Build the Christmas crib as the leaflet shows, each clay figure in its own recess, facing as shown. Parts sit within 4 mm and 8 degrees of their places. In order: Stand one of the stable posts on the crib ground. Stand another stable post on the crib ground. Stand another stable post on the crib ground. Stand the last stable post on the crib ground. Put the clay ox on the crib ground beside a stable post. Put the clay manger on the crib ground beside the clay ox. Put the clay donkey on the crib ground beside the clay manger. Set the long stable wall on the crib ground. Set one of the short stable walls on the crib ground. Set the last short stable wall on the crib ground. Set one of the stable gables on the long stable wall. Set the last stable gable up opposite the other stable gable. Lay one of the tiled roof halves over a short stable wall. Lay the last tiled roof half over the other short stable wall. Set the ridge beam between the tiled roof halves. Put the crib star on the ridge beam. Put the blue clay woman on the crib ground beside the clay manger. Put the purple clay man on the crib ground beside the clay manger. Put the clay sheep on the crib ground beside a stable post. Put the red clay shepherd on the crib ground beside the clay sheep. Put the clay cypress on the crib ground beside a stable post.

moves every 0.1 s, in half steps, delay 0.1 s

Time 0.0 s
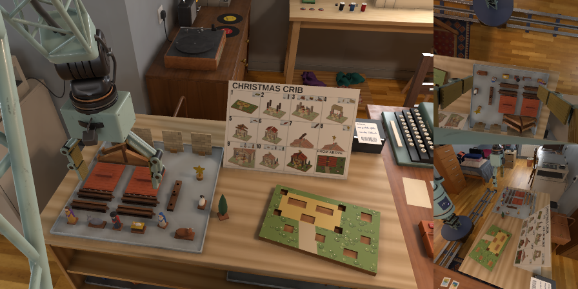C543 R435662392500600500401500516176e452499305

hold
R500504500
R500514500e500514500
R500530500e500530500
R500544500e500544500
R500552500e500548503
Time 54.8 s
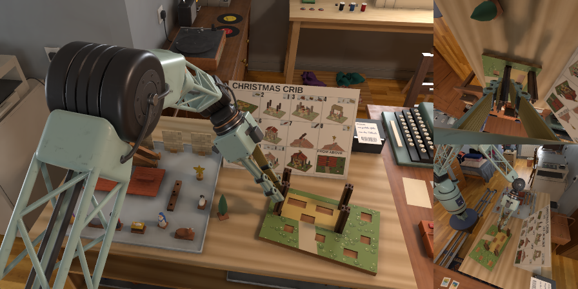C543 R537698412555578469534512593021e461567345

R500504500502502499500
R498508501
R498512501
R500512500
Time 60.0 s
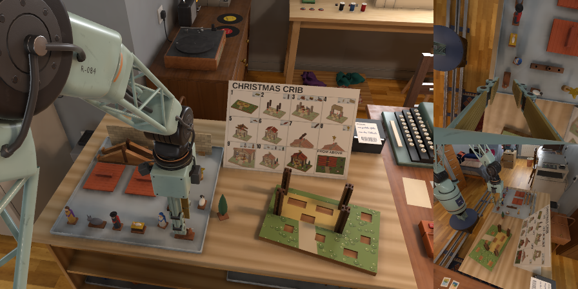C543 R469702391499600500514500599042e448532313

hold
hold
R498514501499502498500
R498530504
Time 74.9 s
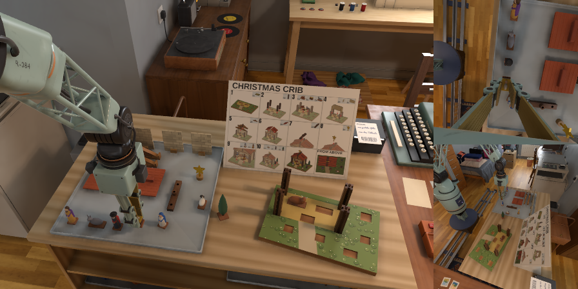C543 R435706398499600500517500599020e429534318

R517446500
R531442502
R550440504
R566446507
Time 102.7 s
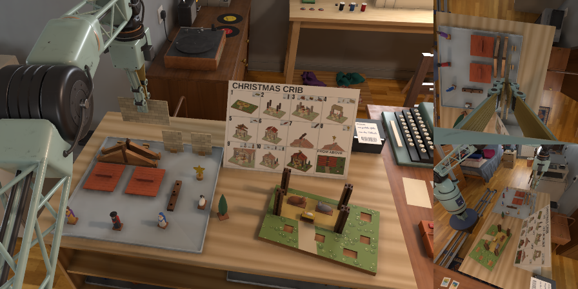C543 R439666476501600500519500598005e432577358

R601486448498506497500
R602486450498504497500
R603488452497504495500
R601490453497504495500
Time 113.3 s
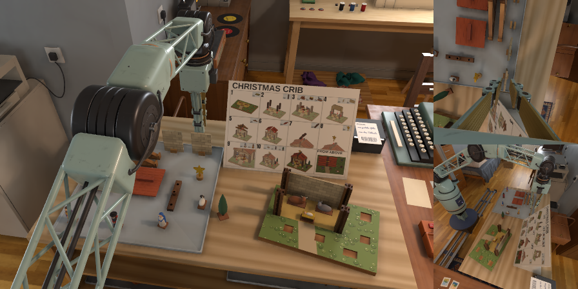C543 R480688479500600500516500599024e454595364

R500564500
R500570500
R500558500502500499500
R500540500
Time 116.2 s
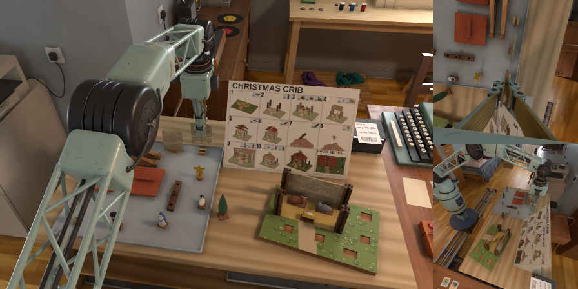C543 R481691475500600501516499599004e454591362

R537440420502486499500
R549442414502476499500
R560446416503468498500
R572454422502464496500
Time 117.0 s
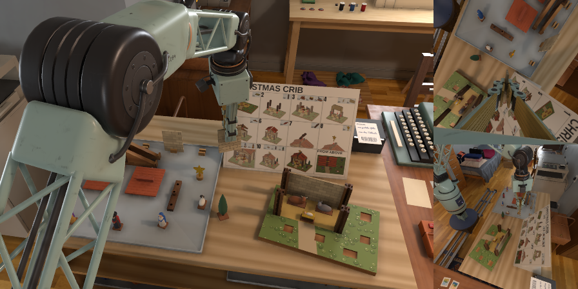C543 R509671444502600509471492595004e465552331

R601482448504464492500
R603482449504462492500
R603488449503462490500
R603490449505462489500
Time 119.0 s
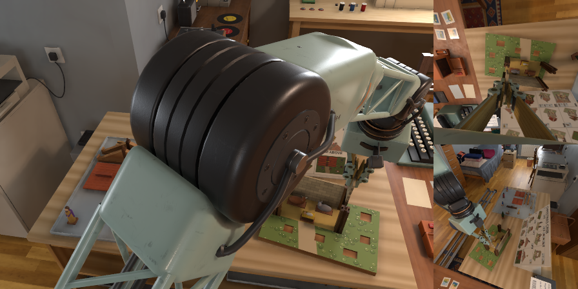C543 R583672401509596525407499536004e500546301

hold
hold
R500504500
R500510500
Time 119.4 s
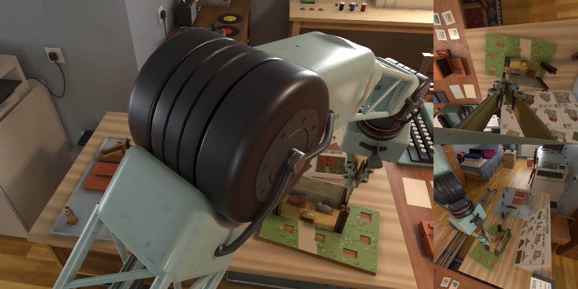C543 R583672401509596525407500536004e499546301

R500516500
R499520498
R498516494
R497508492
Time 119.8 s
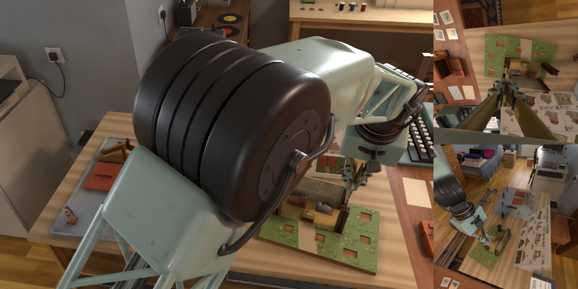C543 R583675400509597524407500536004e500546302

R501500494498500501500
R504500499492500503500
R508504504489500505500
R509504506486500505500
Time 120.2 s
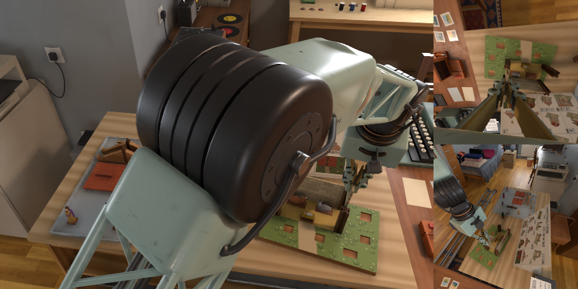C543 R583676399508597522407500536004e500547302

R505504504486500505500
R502502499488500504500
R498502497492500503500
R498500497492500503500
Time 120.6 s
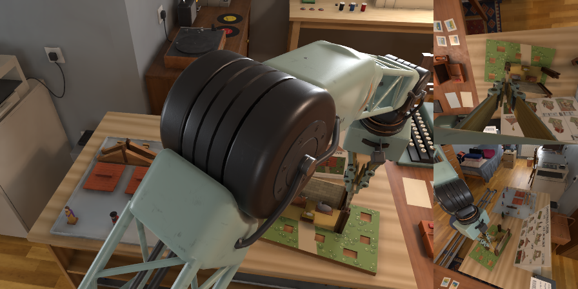C543 R584676400504599513407499536004e504554308

R502504506485500506500
R506510515477500509500
R508512519480500507500
R505508514
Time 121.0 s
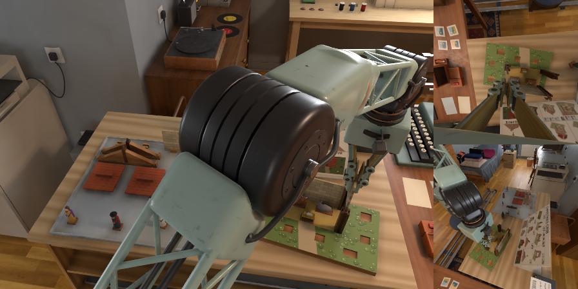C543 R584677401500600502407499536004e507561313

R501504509
R497504507
R496508505
R495508503
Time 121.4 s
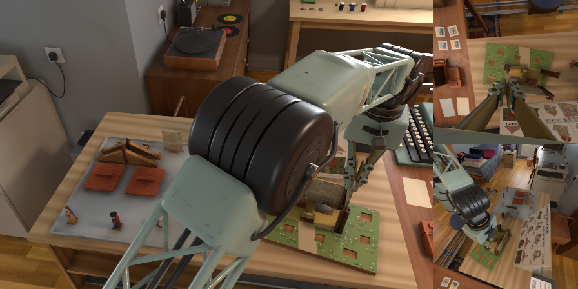C543 R585679403500600500407500536004e508566317

R498512501
R503514500
R504510499
R502504499
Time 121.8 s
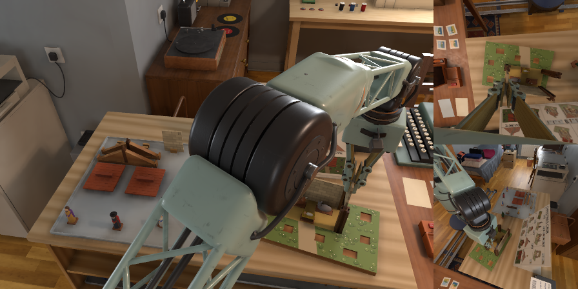C543 R585681404500600500407500536004e508566318

hold
hold
R500514500
R500532500
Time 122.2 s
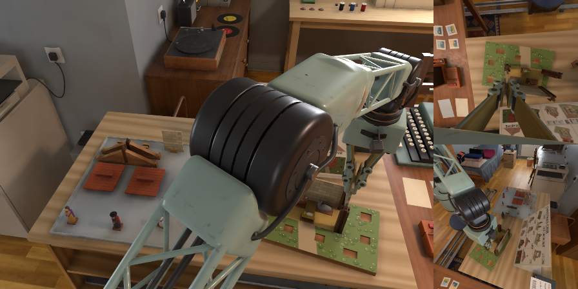C543 R585682403500600501407500536004e509567318

R501554502
R500562500
R500564500
R500560500
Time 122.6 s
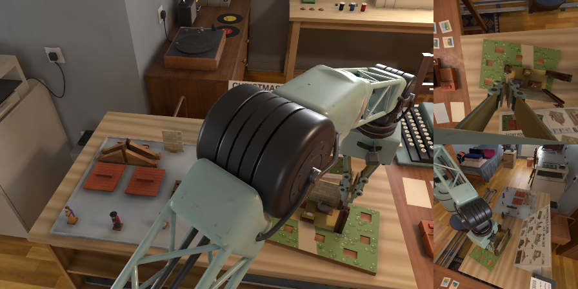C543 R585692403499600500407499536004e510570319

R500546500
R500532500500500500512
R500514500
hold
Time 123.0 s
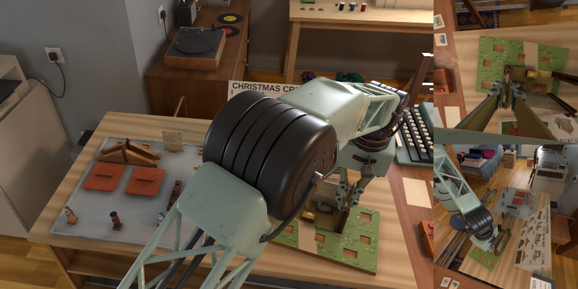C543 R585701403500600500407499536006e512573321

hold
hold
hold
R500480500
R500458500
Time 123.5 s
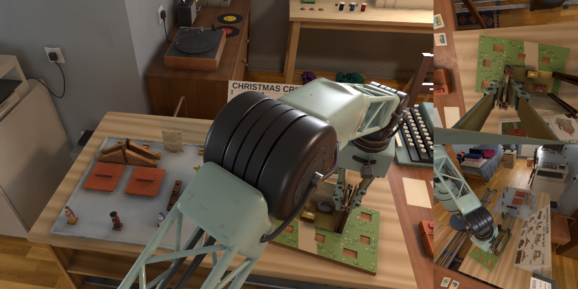C543 R585701404500600500407500536018e512574321

R499436498
R497430500
R492438503
R484450509
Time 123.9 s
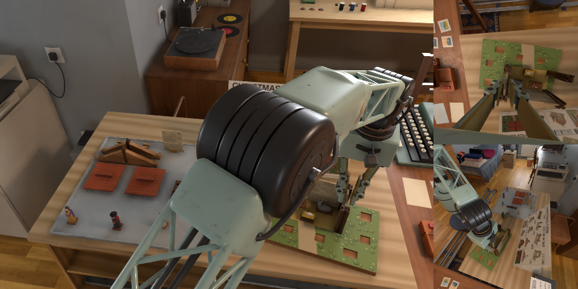C543 R585690403500600501407500536018e510569319

R466460521
R446464531498504501506
R424468541500514500500
R410474549500522500500
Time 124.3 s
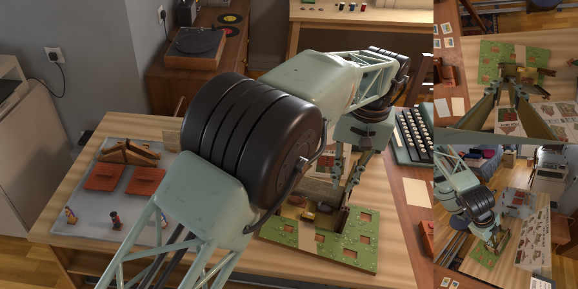C543 R576680408500600500407500538018e502564320

R402474555500530500500
R400482559498534501500
R400488559500536503500
R400490559500536503500
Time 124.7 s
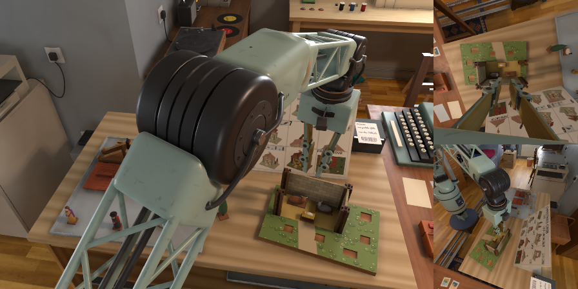C543 R559676418501600500416500554024e493560324

R400492559500536503500
R399496562501536502500
R399500562501536502500
R399502562501538502500
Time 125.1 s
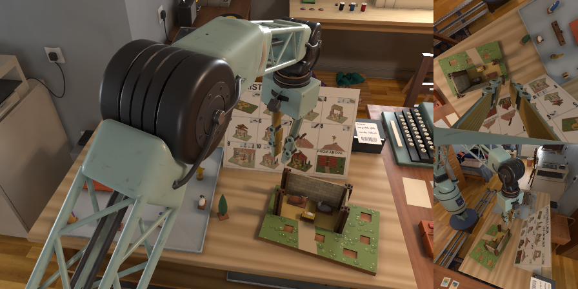C543 R538674430501600500433501574024e482560330

R399504562501538502500
R401504560501536502500
R402504562501536502500
R401508565501536502500
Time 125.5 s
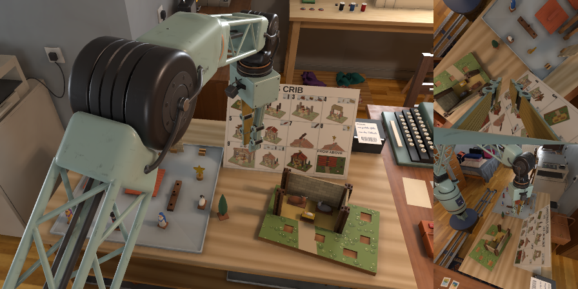C543 R517674443501600500456501590024e471562337

R401508565501536502500
R400508563501536502500
R402510562502536503500
R400510563502536503500
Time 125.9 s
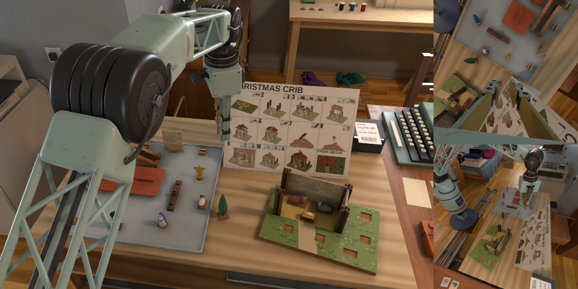C543 R494676457501600499484501599024e458570348

R403508564503536500500
R401512565501534502500
R401512565501526502500
R406516564501518502500
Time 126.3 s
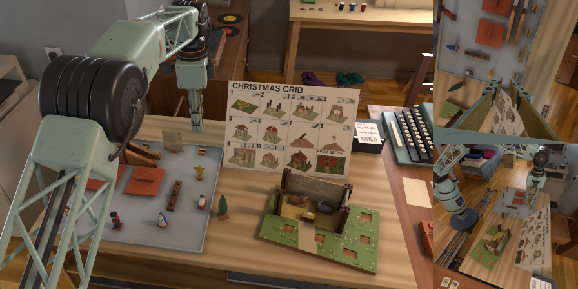C543 R473678470500600499509501600024e448581358

R413520557
R429522548
R450524533
R469526522
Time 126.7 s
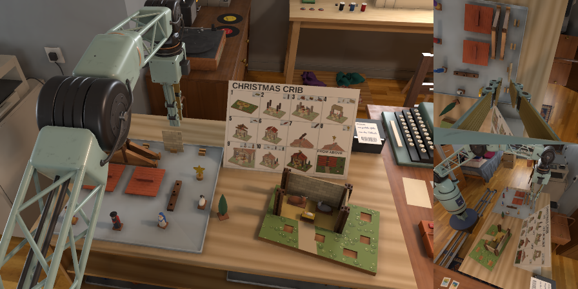C543 R456682481501600499515501599024e440593366

R487528509
R496528505
R502518499
hold
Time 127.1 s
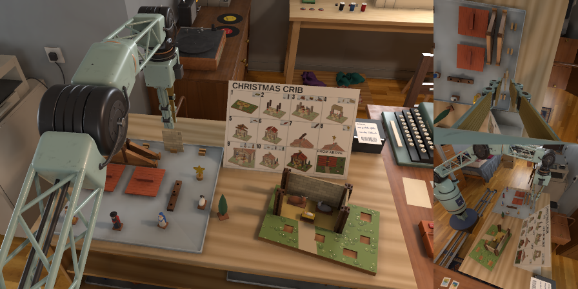C543 R454687483500600499515501599024e439595367

hold
hold
R500518500503502500500
R500538500503504500500
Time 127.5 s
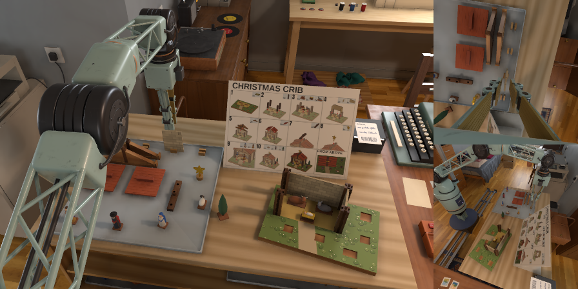C543 R454688483500600500515500599024e439594366

R501562502
R500572503
R500560500
R500538500
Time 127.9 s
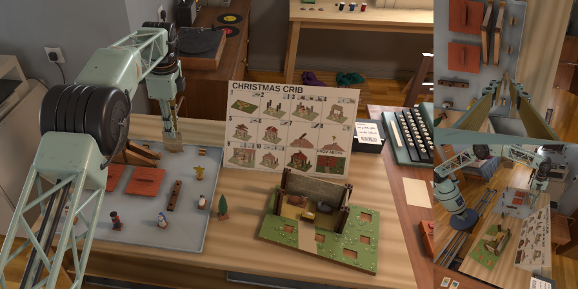C543 R454700483500600500516500599024e440597367

R500520500
R500512500
hold
R500500500
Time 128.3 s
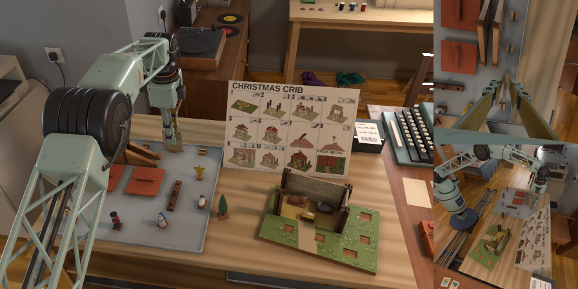C543 R454704483500600500516500599024e440597368

hold
R500500500500500500476
hold
hold
hold
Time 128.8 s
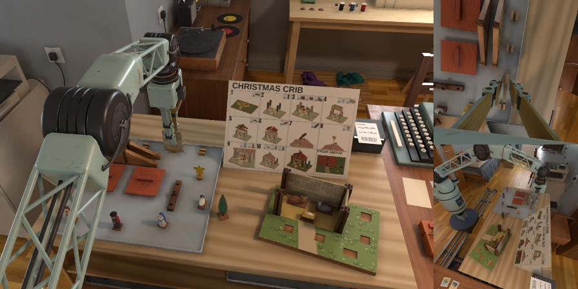C543 R454704483500600501516499599020e440597368

hold
hold
hold
R500492500
R500484500
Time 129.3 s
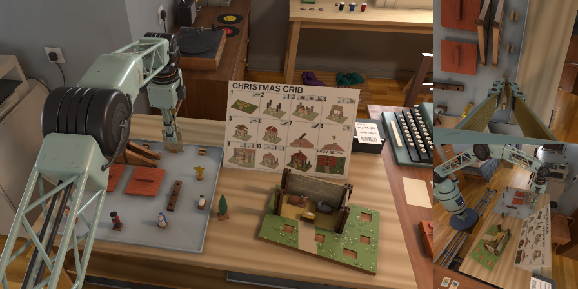C543 R454704483500600501516499599004e440597367

R500472500
R500466500
R500468500
R500476500
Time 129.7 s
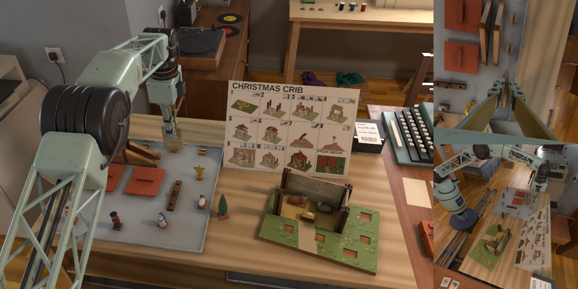C543 R454700483500600501516499599004e440595367

R500490500
hold
hold
hold
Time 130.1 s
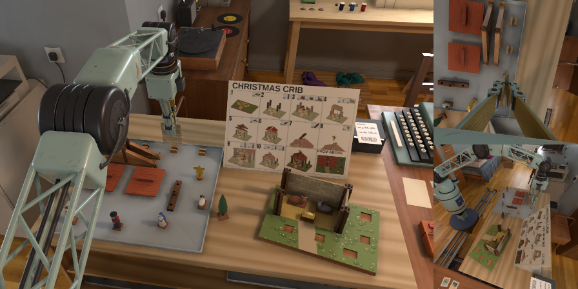C543 R454696483500600501516499599004e440595367

R502486499
R507472495
R518458485500496500500
R533454474502490499500
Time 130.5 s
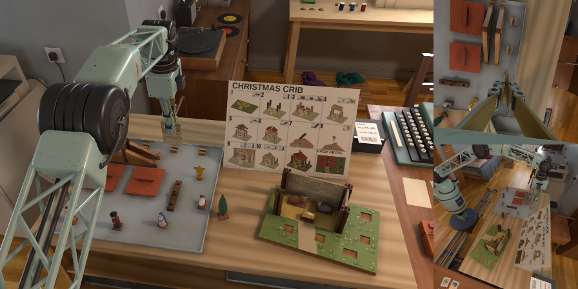C543 R455693483500600501516499599004e440592365

R548452461502480499500
R560448450503472498500
R569452441505468497500
R574452438505464497500
